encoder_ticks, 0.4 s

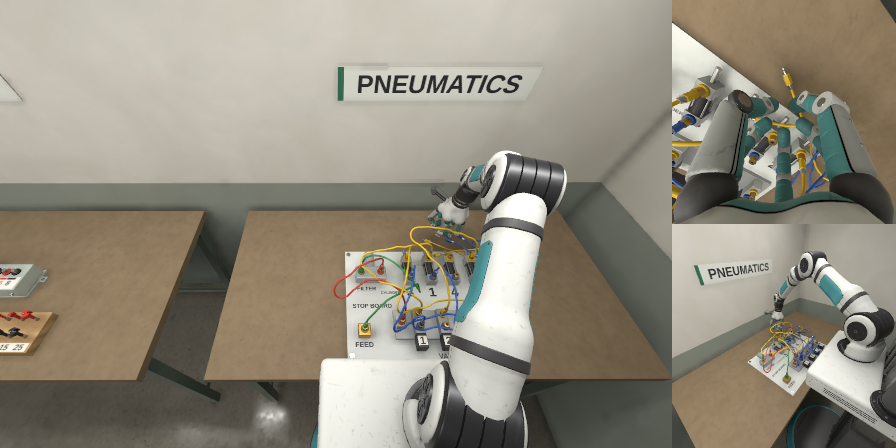R joints 21 57 76 10 47 77, 673 -205 121, 6 11 -99, -26 -96 -12, 32, tips 0 -24 146, 22 -8 146, 14 19 146, -14 19 146, -23 -7 147. Torso joints 842. Base. Camera 20 186 933, 64 0 -77, 0 -100 0
2292,2698,2909,2162,2581,2924,32,0,-24,146,22,-8,146,14,19,146,-14,19,146,-23,-7,147,842,0,0,2048

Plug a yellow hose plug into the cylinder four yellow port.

2289,2728,2904,2160,2564,2997,33,0,-24,146,23,-8,146,15,20,146,-15,20,146,-23,-7,146,842,0,0,2048
